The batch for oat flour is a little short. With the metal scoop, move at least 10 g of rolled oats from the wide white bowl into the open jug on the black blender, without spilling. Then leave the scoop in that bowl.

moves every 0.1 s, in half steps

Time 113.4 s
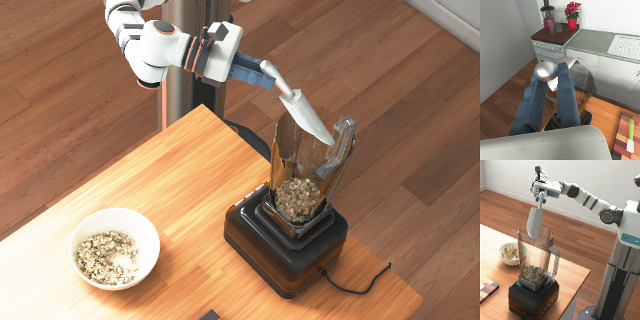C555 R541763478596514475478481404021e467783549

hold
hold
hold
R506494508497500503500
R511488512493502508500
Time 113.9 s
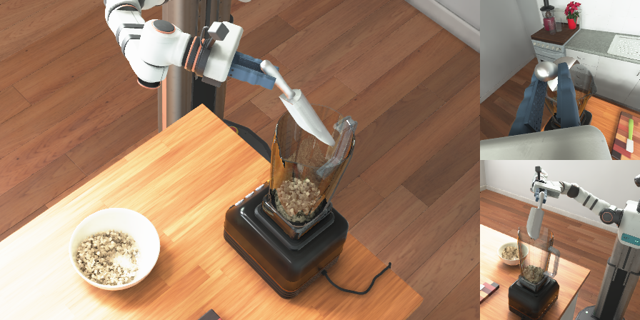C555 R542762478596514475478480404021e467783549

R518476518487504517500
R524468526481504522500
R529466529478502525500
R529468529478502527500
R526472526479504529500
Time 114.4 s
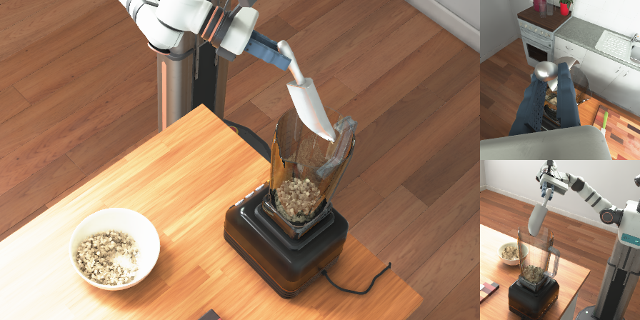C555 R548755483590530468482460410021e471770554

R519474526479506529500
R510476524481508530500
R498478522483510530500
R487484515488512528500
R477490508488512526500
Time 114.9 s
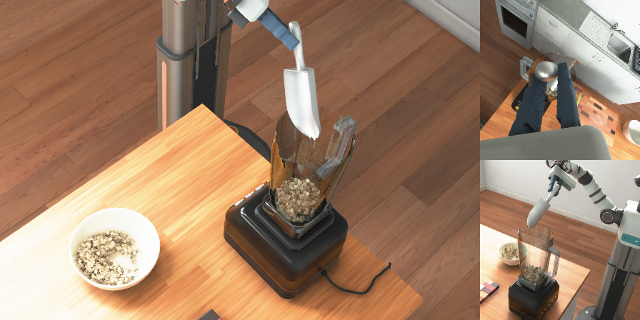C555 R549749489575548455489442420021e477759561

R461498497491514524500
R450504487496518522500
R449514481498518520500
R453526476500518521500
R458544471503518520500
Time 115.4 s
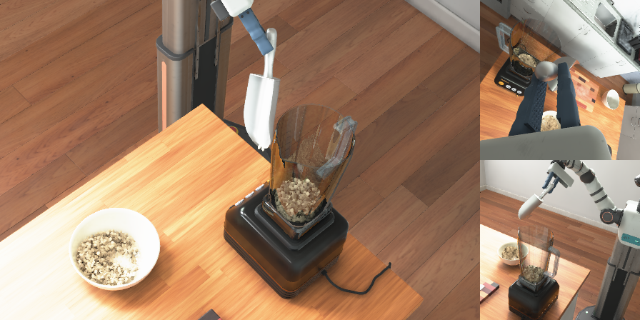C555 R536752484556560443491436424021e478757563

R466558467505516518500
R471568464510516517500
R471574464511516518500
R473576465510516517500
R472580467510514517500
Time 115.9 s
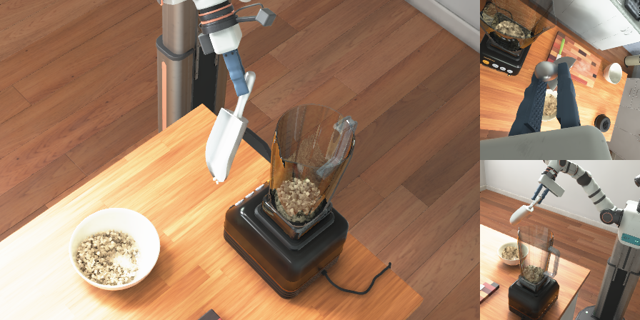C555 R527771474536573441489441420021e478761558

R473582469510514517500
R473584471510514517500
R472586473510514517500
R471588477510514515500
R471588479510514515500
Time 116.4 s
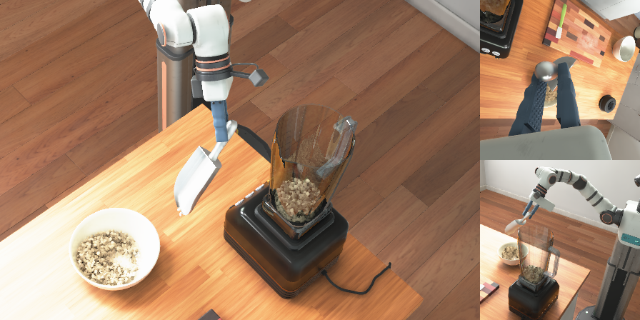C555 R519796465516582445488447416021e479766552

R468588480508514517500
R468590482508514517500
R466592488508514515500
R465592490508514515500
R464592494508512515500
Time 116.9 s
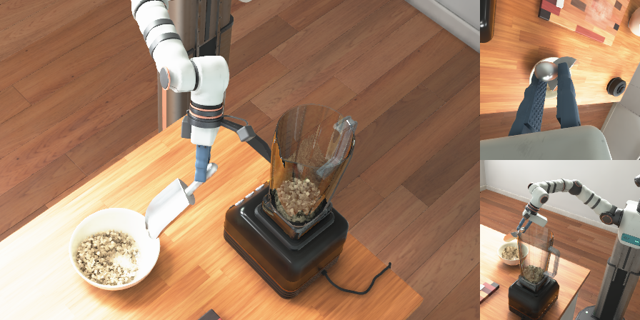C555 R509822460496587451484451414021e481774545

R463592498506512514500
R463592500506512514500
R462592503506510514500
R465584506504510514500
R474562505503508511500
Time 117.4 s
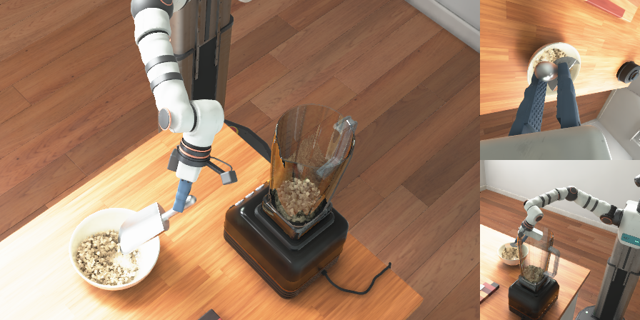C555 R499848459479588458481454413021e482782540

R484536506502504507500
R494516507
hold
hold
hold
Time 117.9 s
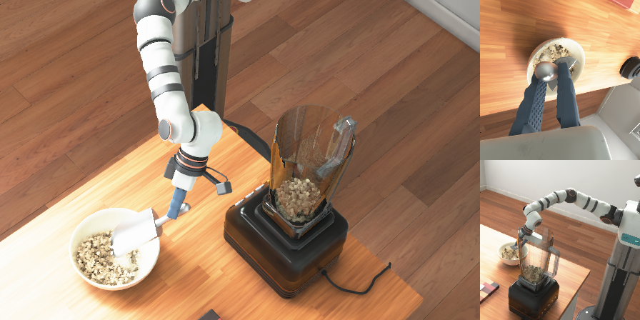C555 R497853459476588459481454413021e484784539

hold
hold
R499506504499502502500
R496518507499502504500
R491536508498502506500
R487554509498504506500
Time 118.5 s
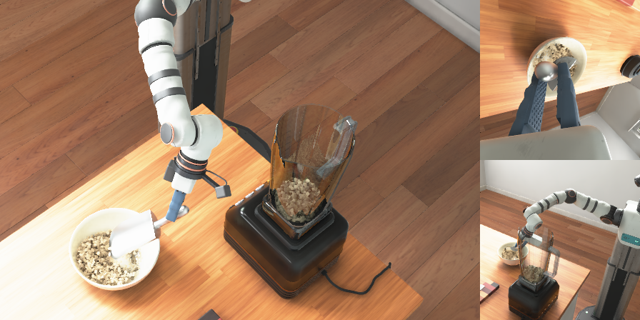C555 R496858460473587459481453414021e484785538

R487564509498504508500
R486564511497504510500
R491556510497502510500
R497548510498502508500
R500536506496502507500
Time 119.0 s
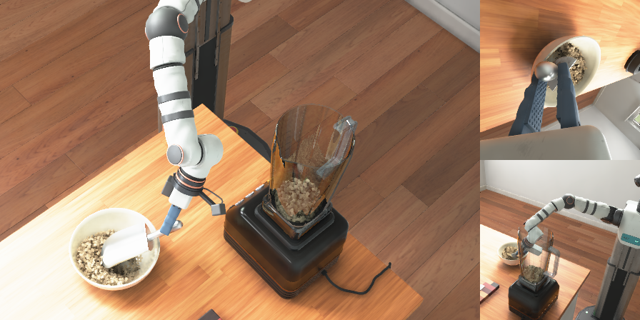C555 R493875461465584458481450416021e491790534

R501528504496500507500
R501518504
R498510506499500502500
hold
hold
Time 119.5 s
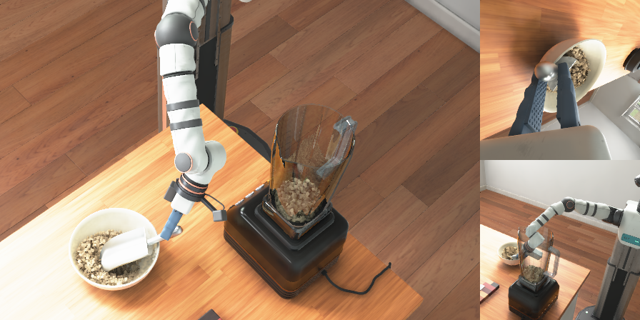C555 R493879461462581456483447417021e495792533

hold
hold
hold
hold
hold
hold
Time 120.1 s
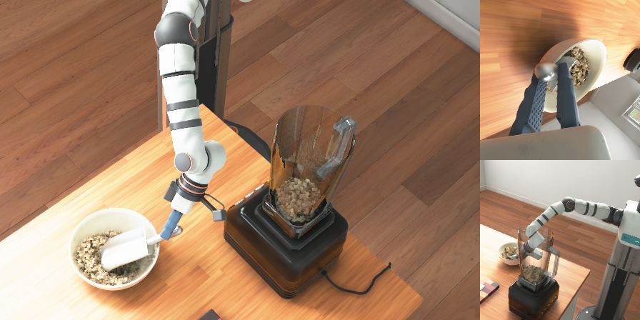C555 R492879461462581456483447417021e495792533

R501500504500500500518
hold
hold
hold
R499498502
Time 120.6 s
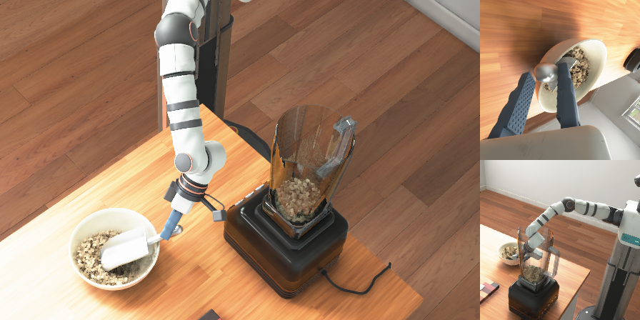C555 R492880461462581456483447417039e495793533

hold
R501496504500500500519
R505492506
R506482508
R509464513
